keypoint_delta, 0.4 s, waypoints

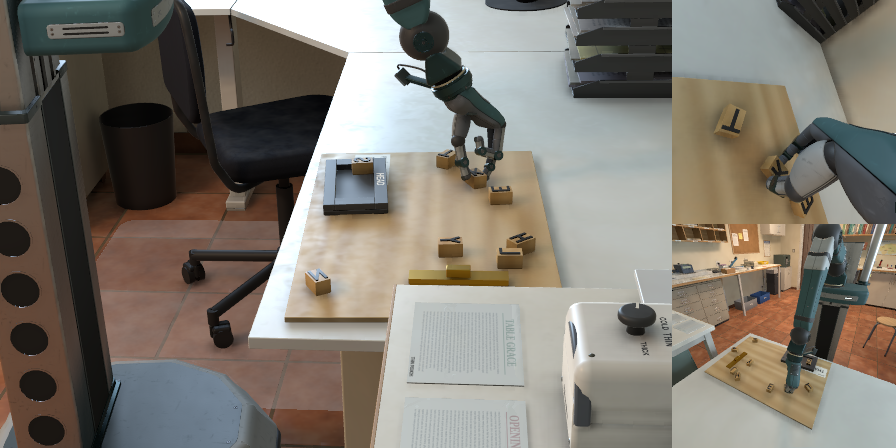R 194 701 1642, -9 95 -31, 92 20 34, 9, tips 15 29 124, 15 63 126, 7 44 68. Base. Camera 732, -2 43 90, 100 4 0

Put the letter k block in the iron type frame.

R499481506509497491491495488t500505499i500495498m500500499 B500500500
